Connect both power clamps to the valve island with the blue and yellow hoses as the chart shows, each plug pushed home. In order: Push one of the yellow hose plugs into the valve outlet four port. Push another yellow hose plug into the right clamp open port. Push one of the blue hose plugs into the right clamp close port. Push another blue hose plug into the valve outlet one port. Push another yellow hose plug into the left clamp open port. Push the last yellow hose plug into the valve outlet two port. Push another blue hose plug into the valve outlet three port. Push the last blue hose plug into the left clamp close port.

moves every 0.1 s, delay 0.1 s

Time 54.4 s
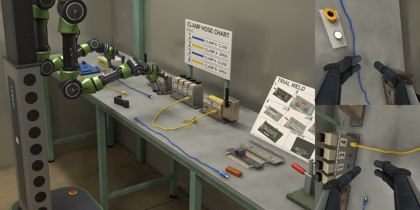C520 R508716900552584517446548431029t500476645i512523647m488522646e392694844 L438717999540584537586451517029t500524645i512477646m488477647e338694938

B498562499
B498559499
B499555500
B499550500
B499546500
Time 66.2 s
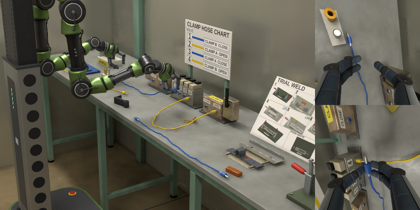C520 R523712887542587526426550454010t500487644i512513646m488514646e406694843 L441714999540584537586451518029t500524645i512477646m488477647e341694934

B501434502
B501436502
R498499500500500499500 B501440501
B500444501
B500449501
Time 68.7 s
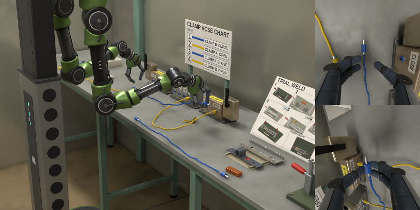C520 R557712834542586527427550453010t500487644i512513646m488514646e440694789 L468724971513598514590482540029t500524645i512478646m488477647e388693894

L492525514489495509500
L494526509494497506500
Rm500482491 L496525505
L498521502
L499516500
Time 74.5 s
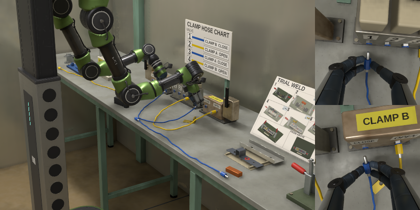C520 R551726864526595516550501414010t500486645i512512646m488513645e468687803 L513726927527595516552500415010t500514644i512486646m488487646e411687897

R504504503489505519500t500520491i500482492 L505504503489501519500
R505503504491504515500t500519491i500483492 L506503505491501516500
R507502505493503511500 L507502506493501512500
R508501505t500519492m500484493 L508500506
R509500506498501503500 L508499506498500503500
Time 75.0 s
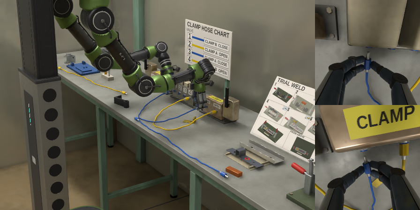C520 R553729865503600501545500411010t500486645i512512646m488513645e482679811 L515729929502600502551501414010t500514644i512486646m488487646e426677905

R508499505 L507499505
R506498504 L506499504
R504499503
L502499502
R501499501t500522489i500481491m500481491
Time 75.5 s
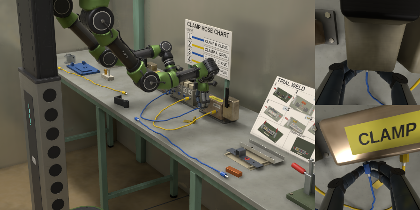C520 R556729867500600499544500410010t500486645i512512646m488513645e487675813 L518729930499600500550500414010t500514644i512486646m488487646e431673908

Rt500525487i500479490m500479490
Rt500528485i500477488m500477488
hold
L503499503
Rt500527486 L506499505
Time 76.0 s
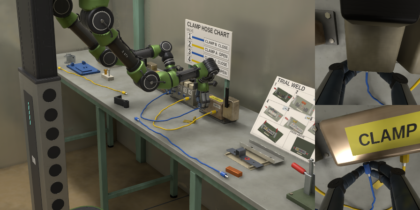C520 R556729867500600499544500410009t500486645i512512646m488513645e487675813 L518729931499600500550500414010t500514644i512486646m488487646e432673908

L510499507
L512499508
L512498509
L514498510t500473484i500521490m500523489
Rt500522489i500480491m500481491 L513499510
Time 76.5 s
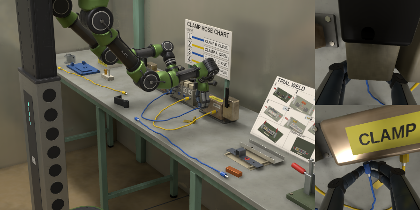C520 R556729867500600500544500410009t500486645i512512646m488513645e487675813 L520729932498600499550500414010t500514644i512486646m488487646e434670910

Rt500518492i500483493m500484493 L510499508
Rt500522490i500481491m500482492
Rt500521490
Rt500519492i500483492m500484493
hold
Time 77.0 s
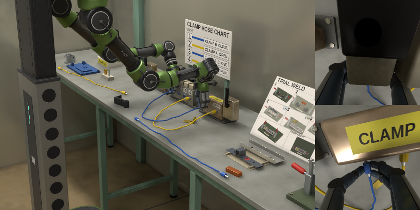C520 R556728867500600500544500410010t500486645i512512646m488513645e487675814 L521729932497600499550501414010t500514644i512486646m488487646e436668911

R502500502t500523488i500480490m500481491
R505500504t500526486i500477489m500479490 L508499507
R509500506t500528485i500476488m500478489 L507499506
R512500508 L506499505
R514500509t500527486 L506499505
R514499509
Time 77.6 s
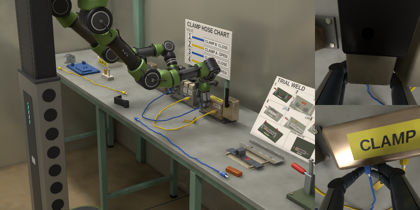C520 R558729868499600499544500410009t500486645i512512646m488513645e489673815 L521729932498600499550501414010t500514644i512486646m488487646e436668910

R515499509t500529483i500477489m500479491 L505499504
hold
hold
R511499506
hold
hold
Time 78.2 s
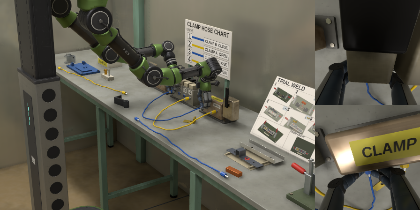C520 R559729869498600498544499410010t500487644i512513646m488514646e492671816 L520729932499600500550500414010t500514644i512486646m488487646e436669910

R507499504t500522488i500482492m500483493 L503499503t500479490i500517493m500518492
R504499501t500508497i500494498m500494498 L501499501t500493497i500506498m500506498
R501499500t500499500i500501500m500501500 L499499500t500501500i500499500m500499500
R499499499t500498500i500502500m500502500 L498499499t500502500i500498500m500498500
R497499498t500497500i500503500m500503500 L497499499t500502500i500497500m500497500
R494497497t500496500i500504500m500503500 L494497498t500503500i500496500m500496500
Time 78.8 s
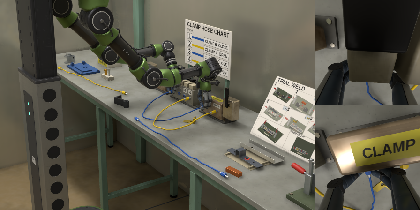C520 R560729870500600499544499410014t500484645i512515646m488517646e490672815 L521729932499600500551500414014t500516644i512485646m488485647e434670910

R492491495501502499500t500493500i500507500m500506500 L487485497t500506500i500493500m500493500
R491484495502504498500 L479473496500499499500t500508501
R491483494504508497500m500503500 L472469500500493497500t500504501
R491484495506512496500 L466473505500487495500
R492486495507514495500 L462481510501482493500
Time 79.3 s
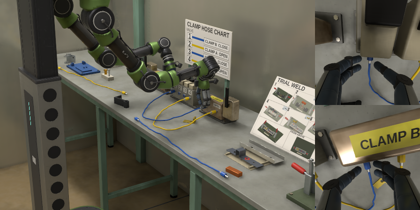C520 R557725868502600502541501409028t500477645i512521646m488522646e486676813 L515722932501600500552500415028t500524645i512478646m488478647e428675907

R493487496507515494500 L460486513501480492500
R493488496507515494500 L460491516501479491500
R492488495507515494500 L460493517501479491500
R491489494507516494500 L460496518501479491500
R491489494507516494500 L459497517501479491500
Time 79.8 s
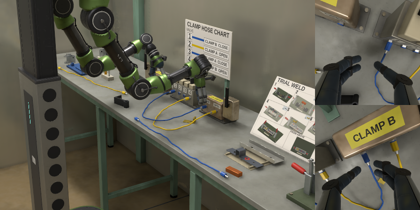C520 R555720866511599510521507403029t500477645i512522646m488522646e476683807 L500716937512599503573493432029t500523645i512477646m488478647e410686903

R490490493507516494500 L459498517501478491500
R489492493507515493500 L459498517501478492500
R488494493507515493500 L460499517501479492500
R488496492507515494500 L460499516501479491500
R487497492507515494500 L459500515501479491500
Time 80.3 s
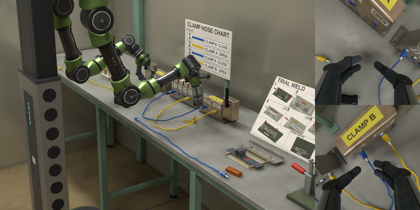C520 R551716864523596516500516401029t500477645i512522646m488522646e464689801 L484716945523597509589483457029t500523645i512477646m488478647e393692895

R487499492507515494500 L459500515501479491500
R487500491507515494500 L459500515501479491500
R487500491507516494500 L459500514501479491500
R487500491507516493500 L459501514501478491500
R487501492507516493500 L459501514501478491500
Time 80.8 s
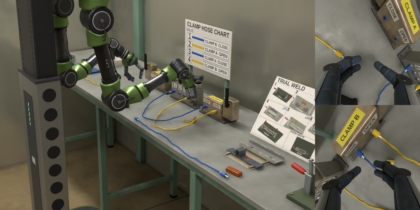C520 R547716861534592519480527406029t500477645i512522646m488522646e450693795 L468716952531593518595471485029t500523645i512477646m488478647e378694883

R487501492507515493500 L459502514502478492500
R487502492507515494500 L459501514502479492500
R487502492507515494500 L461502513502480492500
R488502493507515494500 L464501512501481492500
R491501495505511495500 L475501508501486495500
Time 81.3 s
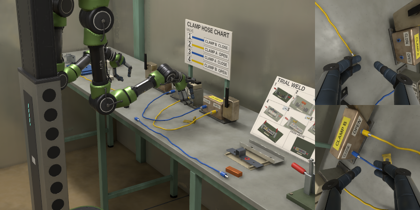C520 R542716858546587519463538415029t500477645i512522646m488522646e437694789 L451716958535589529591460513029t500523645i512477646m488478647e369693869

L486500504
hold
L498500500
hold
R499499499
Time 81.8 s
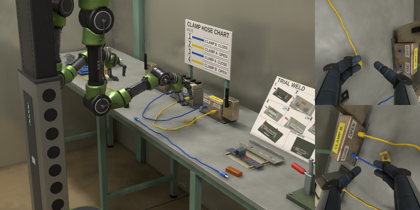C520 R540717857552584518457543421029t500477645i512522646m488522646e433694786 L445716960535587534586456524029t500523645i512477646m488478647e367692864

hold
hold
R499499498
hold
R499499499
hold
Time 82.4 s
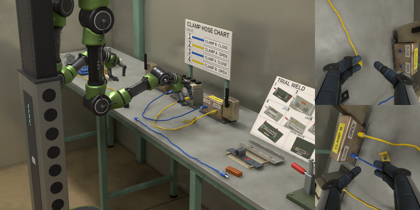C520 R540717856552584518457543421029t500477645i512522646m488522646e432694786 L445717960535587534586456524029t500523645i512477646m488478647e367692864

hold
B500502500
B499506500
B497513500
B495520500
B494527500
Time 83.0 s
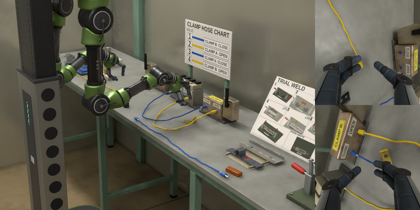C520 R538717859552584518457543421029t500477645i512522646m488522646e430694788 L443716963535587535587456523029t500523645i512477646m488478647e365692866

B493534500
B491540500
B490545500
B489550500
B488555500
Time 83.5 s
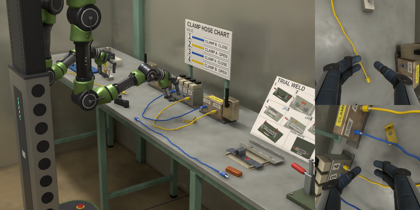C520 R522717875552584518457543421029t500477645i512522646m488522646e416694802 L427716979535587534586456524029t500523645i512477646m488478647e351692880

B487559500
B487562500
B486565500
B485567500
B485569500
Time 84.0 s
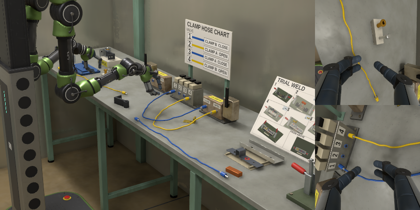C520 R498717900552584518457543421029t500477645i512522646m488522646e393694827 L403716999535587534586456524029t500523645i512477646m488478647e328692904

B485570500
B485570500
B485568500
B485567500
B486565500
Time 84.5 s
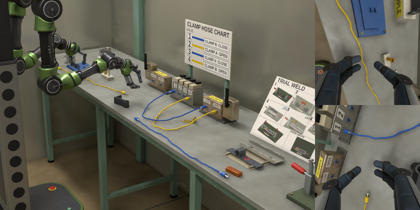C520 R473717925552584518457543421029t500477645i512522646m488522646e366694855 L378717999535587534586456524029t500523645i512477646m488478647e300692933

B487563500
B487559500
B488555500
B489550500
B490545500
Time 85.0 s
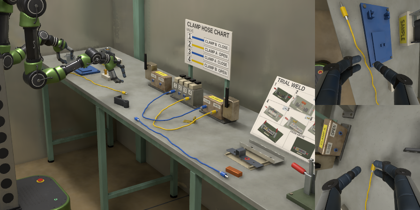C520 R447716952552584518457543421029t500477645i512522646m488522646e342694880 L352717999535587534586456524029t500523645i512477646m488478647e276692958

B491540500
B493534500
R500500498 B494527500
B495521500
B497514500
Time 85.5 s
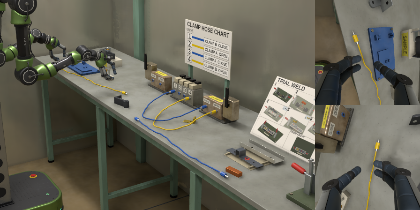C520 R433716966552584517457543421029t500477645i512522646m488522646e327694895 L338717999535587534586456524029t500523645i512477646m488478647e262692973

B499507500
hold
hold
hold
hold
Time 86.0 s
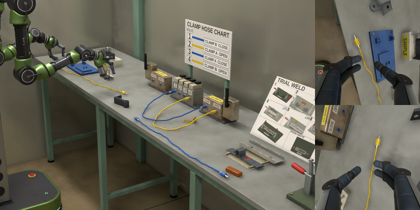C520 R432717968552584518457543421029t500477645i512522646m488522646e324694898 L337716999535587534587456524029t500523645i512477646m488478647e259692976

hold
R507504496498503507500 L497505506495495503500
R516509491497506514500 L497510512490491507500
R524512487496508520500 L498514517486487509500
R526514486495509522500 L498515519484485510500
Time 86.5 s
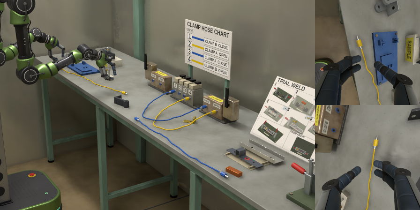C520 R434718966545588514450538422029t500477645i512522646m488522646e327694900 L336719999530591530587461531029t500523645i512477646m488478647e260692978

R526514486495509522500 L497515519484485511500
R525514486495509522500 L495515519484485511500
R524514485495509522500 L495515517484485511500
R524515486495509521500 L495517516485485511500
R522519487496507518500 L497520514486486510500
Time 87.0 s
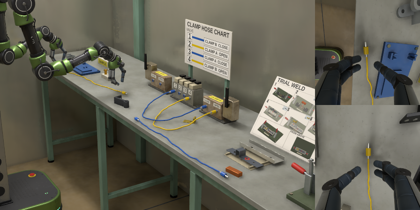C520 R444725961516599504432514428029t500477645i512522646m488522646e346692909 L335726999510599512582484556029t500523645i512477646m488478647e269694992

R519523489497506514500 L497522512488488508500
R512525492 L498524508492492506500
R507525495499502504500 L498524505496496503500
R502521497 L498521502
R500517498 L498517500
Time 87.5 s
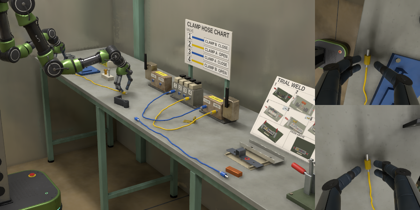C520 R451735957500600500427500432029t500477645i512522646m488522646e358688912 L334736999500600500574500567029t500523645i512477646m488478647e275694999

R499510499
hold
hold
hold
hold
Lt500501500
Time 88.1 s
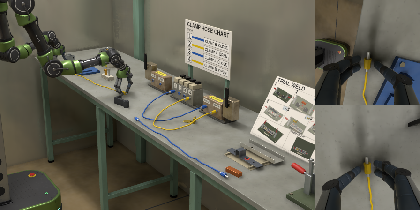C520 R450739957500600500427500432029t500477645i512522646m488522646e358688912 L333739999500600500574500567029t500523645i512477646m488478646e274694999

hold
R500500500
R501500500 Lt500501501i500500501
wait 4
Rt500504500i500495500m500496500 L499501500t500495500i500506500m500505500
hold
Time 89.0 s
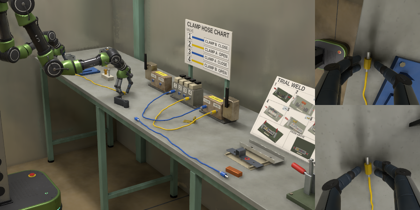C520 R451739957500600500427500432029t500477645i512522646m488522646e358688912 L333739999500600500574500567029t500523646i512477647m488478646e274694999

Lt500494500
Rt500504500i500495500m500496500 Lt500494500i500506500m500505500
Ri500495500m500496500 L499501499t500494500i500506500m500505500
Rt500503500i500495500 Lt500494500i500506500
Rt500504500i500495500m500496500 Lt500499500i500501500m500502500
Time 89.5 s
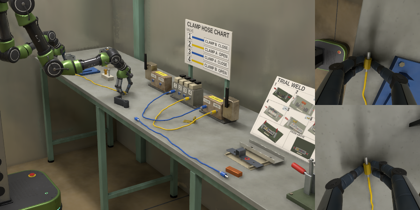C520 R451739957500600500427500432016t500482645i512515647m488516646e358688912 L334739999500600500574500567014t500516646i512485647m488485647e274694999

R499498500t500499501i500499500m500496501 L499500499t500488495i500509496m500508497
R499488500m500496500 L499491499t500477488i500518492m500517493
R499476500500499498500t500510496i500491496m500493497 L500479499501501499500t500469481i500525487m500524488
R498464499501497493500t500523489i500482492m500486493 L501467500505503496500t500471483i500524488
R495458498503494487500t500531482i500476488m500480489 L502461500510506492500i500525487m500525488
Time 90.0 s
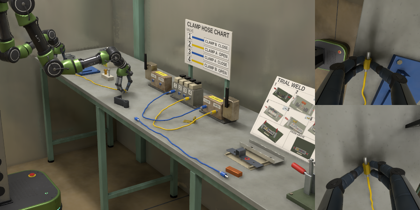C520 R451735957501600500427501432012t500483645i512513646m488513646e358688912 L334735999501600501575499567010t500513644i512486647m488485647e274694999

R492457496504492482500t500529484m500479490 L503459500514508489500t500473485
R489457495505491480500t500527485i500476488m500478489 L504459501515509488500
R486458493505490479500t500526486 L505460501516510488500
R483459492505490479500 L507461502516510487500
R480462490504490479500 L509461503516510487500
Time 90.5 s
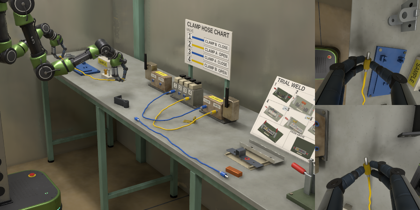C520 R448719956523597506437520425010t500486643i512513646m488513646e347692908 L336720999515597517579478557010t500513644i512486647m488485647e271694996

R477464488504491480500 L509462503515509487500
R477469488504492482500 L508465503514508489500
R480474489504493484500 L506471502512507491500
R486484493 L504481501508504494500
L502490500504502496500
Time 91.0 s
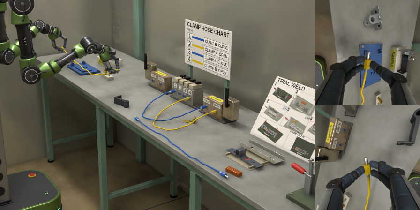C520 R440704952549586517457541420010t500486644i512513646m488513646e331694901 L340704999535587534580453538010t500513644i512486647m488485647e268694992

hold
R499499499500500499500
hold
hold
hold
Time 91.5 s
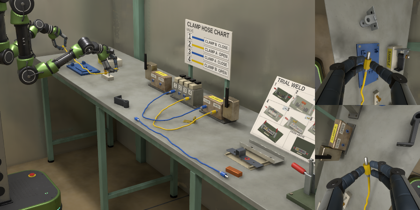C520 R439703951551584518459543419010t500486644i512513646m488513646e327694900 L341703999537586536579451536010t500513644i512486647m488485647e268694991

Lt500474486i500526487m500525487 B501498500
B503492500
B506483500
B508474500
B511466500
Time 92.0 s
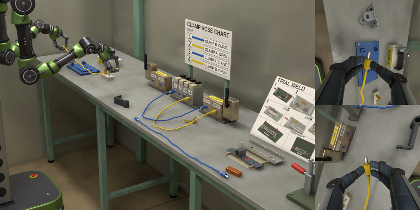C520 R442702949552584518459542419010t500486644i512513646m488513646e330694897 L344703999538586535579450536010t500513644i512486647m488485646e271694988

B514459500
B517453500
B518447500
Rt500525487i500475488m500477488 B519442500
B521439499
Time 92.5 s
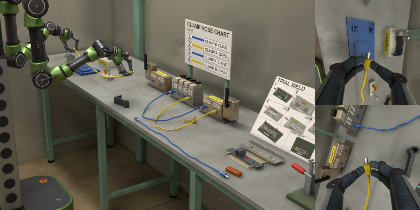C520 R464702931551584518459542419010t500486644i512513646m488513646e350694882 L365703999537586535579451536010t500513644i512486647m488485646e290694973

B522437499
B522436500
B522435500
B522437500
B521439500
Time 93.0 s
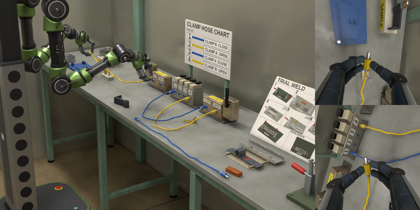C520 R493703907551584518459543420010t500486644i512513646m488513646e378694858 L395703999537586536579451536010t500513644i512486647m488485646e319694949

B519443500
B517448500
B516454499
B514460499
B511467500
